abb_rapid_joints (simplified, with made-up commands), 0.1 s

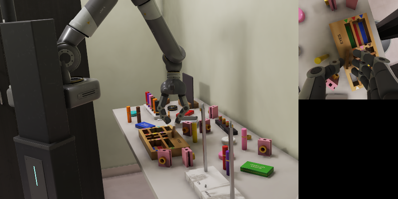R joints 40 36 4 118 -35 44 -145, 365 -297 113, -25 -7 -97, -45 89 6, 21, tips 0 -23 176, 30 21 179, 0 21 179, -30 21 178. Torso joints 824. Base. Camera -909 -1161 593, 77 59 -24, 59 -80 -8
MoveAbsJ [40.3,36.5,4.2,118.1,-35.2,43.6,-144.8], v10, fine, tool0;
g_MoveTo 20.6;
Set_thumb [0.0,-23.2,176.1];
Set_index [30.3,20.9,178.6];
Set_middle [0.0,20.6,178.6];
Set_ring [-30.3,20.8,178.5];
Set_torso [823.8];
Set_base [0.0,0.0,0.0];

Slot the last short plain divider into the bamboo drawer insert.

MoveAbsJ [49.9,34.5,9.5,120.7,-29.1,37.8,-152.0], v400, fine, tool0;
g_MoveTo 20.9;
Set_thumb [0.0,-23.5,176.3];
Set_index [30.3,21.1,178.5];
Set_middle [0.0,20.8,178.6];
Set_ring [-30.3,21.2,178.6];
Set_base [0.1,0.0,0.0];
